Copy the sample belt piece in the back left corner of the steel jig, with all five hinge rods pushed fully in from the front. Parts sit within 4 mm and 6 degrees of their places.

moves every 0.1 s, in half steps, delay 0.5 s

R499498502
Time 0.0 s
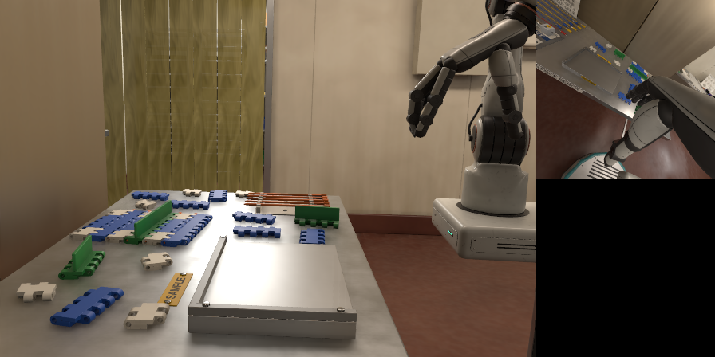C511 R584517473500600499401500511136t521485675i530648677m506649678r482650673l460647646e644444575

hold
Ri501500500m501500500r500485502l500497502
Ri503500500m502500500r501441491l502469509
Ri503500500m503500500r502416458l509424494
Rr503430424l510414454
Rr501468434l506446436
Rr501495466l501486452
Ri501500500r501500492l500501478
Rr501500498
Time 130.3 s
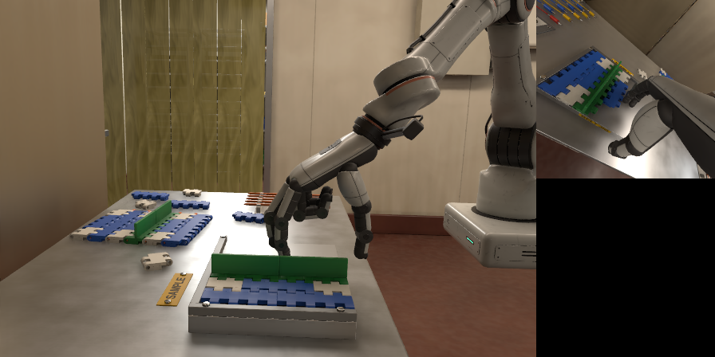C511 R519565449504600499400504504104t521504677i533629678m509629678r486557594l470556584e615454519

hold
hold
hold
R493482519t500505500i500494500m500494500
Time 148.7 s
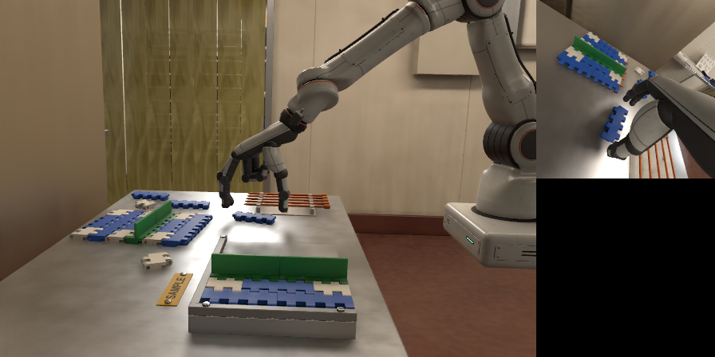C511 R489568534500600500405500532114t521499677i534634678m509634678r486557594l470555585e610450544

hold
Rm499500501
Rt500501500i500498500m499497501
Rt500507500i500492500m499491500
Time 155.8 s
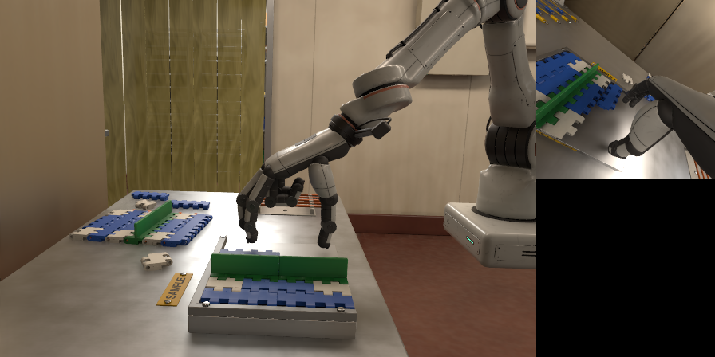C511 R506564463494600499400494504104t521504677i534629678m509629678r486557594l470555585e614453524

R498498493499500497500
R501498504
R502498513
R502498511
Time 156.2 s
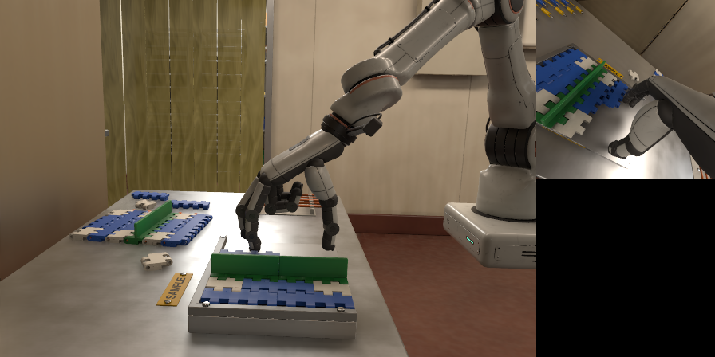C511 R507565458504600499400504504104t521504677i534629678m509629678r486557594l470555585e610456522

hold
hold
R493480519t500497500i500503500m500503500
R481464542t500495500i500505500m500505500
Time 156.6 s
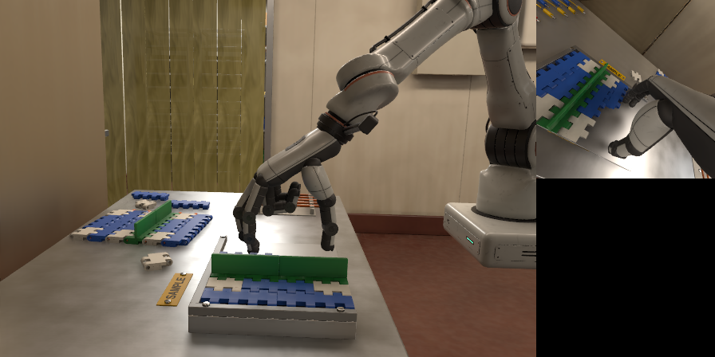C511 R506565457506600499400506505104t521504677i533629678m509629678r486557594l470555585e609457521

R463462572499500502500
R449470594
R442480607499500502500
R441484610
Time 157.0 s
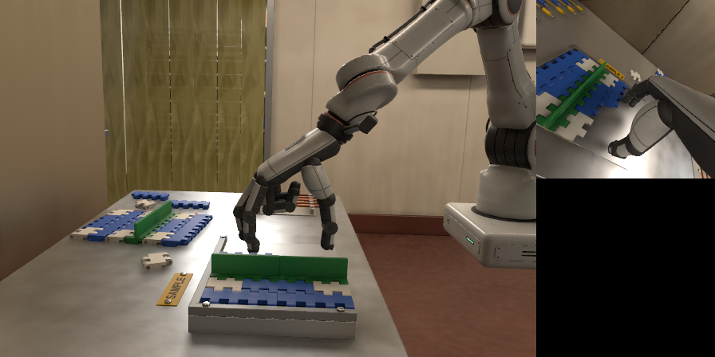C511 R506565458506600499400506504104t521504677i534629678m509629678r486557594l470555585e609456521

R442490613501502503500
R440492612
R440494612
R443498611501502504500
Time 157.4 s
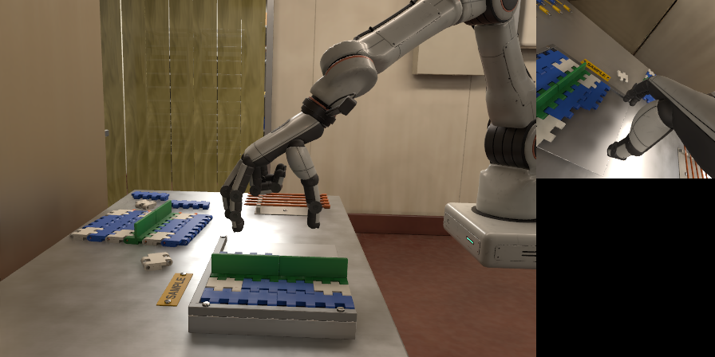C511 R498558472505600499400505504113t521499677i534634678m509634678r486557594l470555585e610454528

R441498610
R443502611
R440504612
R443508611501502504500
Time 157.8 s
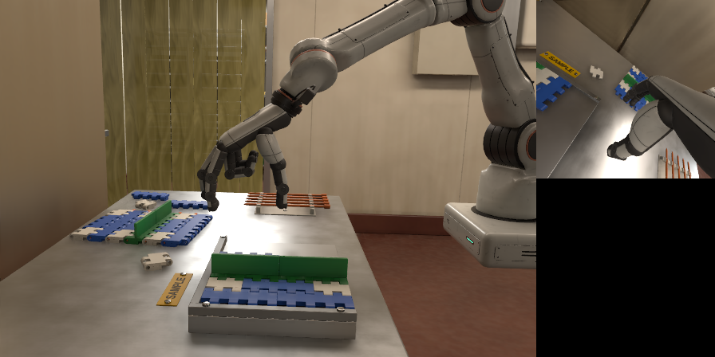C511 R484556496504600499400504504114t521499677i534634678m509634678r486557594l470555585e606454535

R441510610
R442512609
R445518606
R450524597501502504500
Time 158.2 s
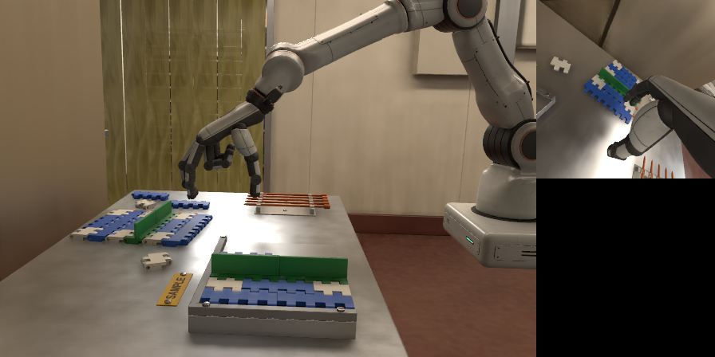C511 R471556521503600499400503505114t521499677i534634678m509634678r486557594l470555585e598457542

R463528572
R479528541
R491516518
hold
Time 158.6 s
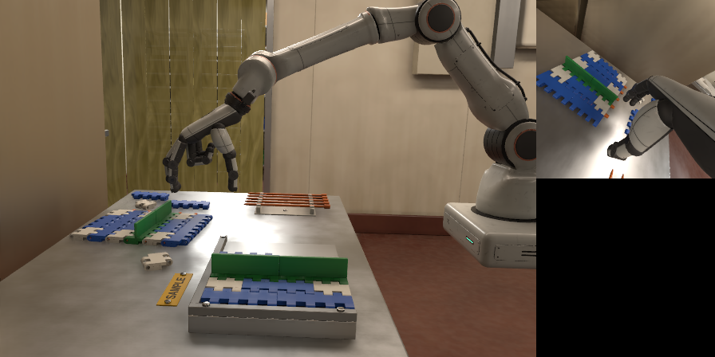C511 R457559545502600499400502505114t521499677i534634678m509634678r486557594l470555585e588464550

hold
hold
hold
hold
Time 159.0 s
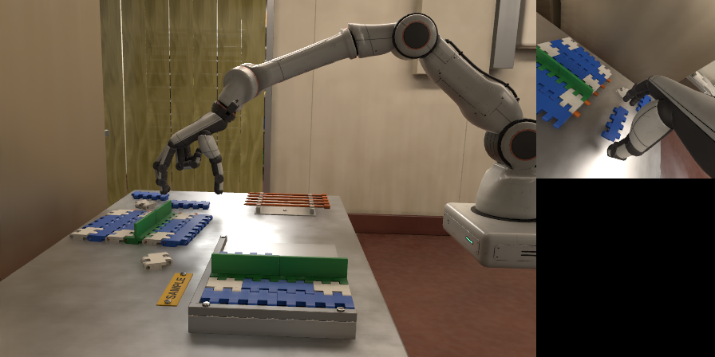C511 R448565562501600499400501506114t521499677i534634678m509634678r486557594l470555585e580472557

R503498499
R503498497
hold
hold
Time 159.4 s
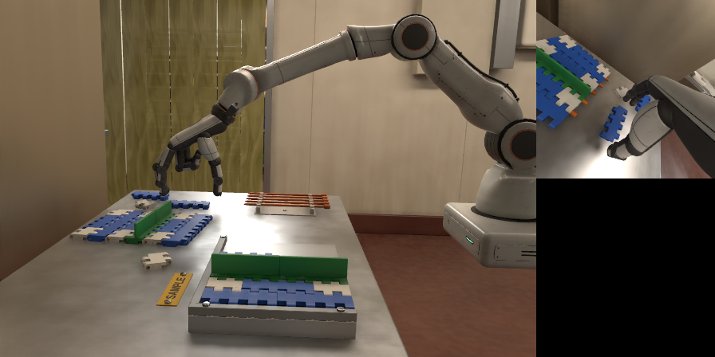C511 R448566562500600499400500506114t521499677i534634678m509634678r486557594l470555585e580472557

hold
R501514503
R501528504
R501534503502500501500
R502524501
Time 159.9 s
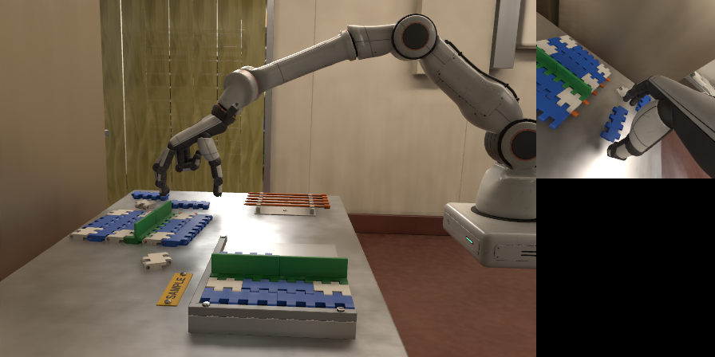C511 R448566562500600499400500506114t521499677i534634678m509634678r486557594l470555585e580472557

R503512499
hold
hold
Rt500505500i500494500m500494500
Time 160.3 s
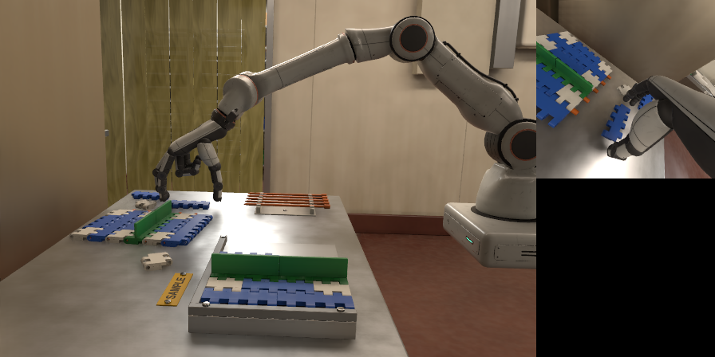C511 R448570562500600499400500506114t521499677i534634678m509634678r486557594l470555585e579473557

R502500501t500511500i500489500m500488500
Rt500512500i500488500m500488500
Rt500501500i500499500m500499500
Rt500506500i500498500m500499500r500500498l501500498
Rt501512500i499495500m500496500r500500496l501500496
